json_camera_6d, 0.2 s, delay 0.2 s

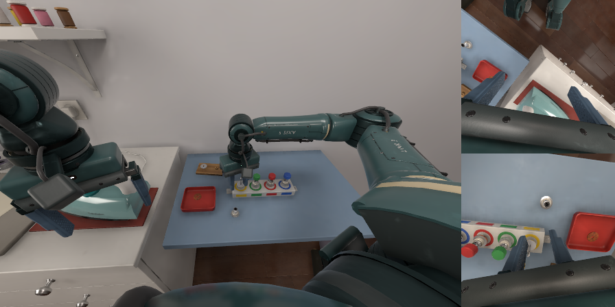R 27 102 516, 0 79 61, -93 24 -30, 38. L -215 104 272, 0 80 61, -88 29 -38, 110. Base. Camera 494, 0 -80 -61
{"right": {"position": [0.027, 0.102, 0.516], "rotation": [0.380, 0.564, -0.733, -0.925, 0.236, -0.298], "gripper": 0.038}, "left": {"position": [-0.215, 0.104, 0.272], "rotation": [0.477, 0.533, -0.699, -0.879, 0.289, -0.379], "gripper": 0.110}, "base": [0.000, 0.000, 0.000]}

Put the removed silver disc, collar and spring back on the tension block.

{"right": {"position": [0.016, 0.167, 0.506], "rotation": [0.380, 0.562, -0.735, -0.925, 0.233, -0.300], "gripper": 0.038}, "left": {"position": [-0.215, 0.103, 0.272], "rotation": [0.477, 0.533, -0.699, -0.879, 0.289, -0.379], "gripper": 0.110}, "base": [0.000, 0.000, 0.000]}
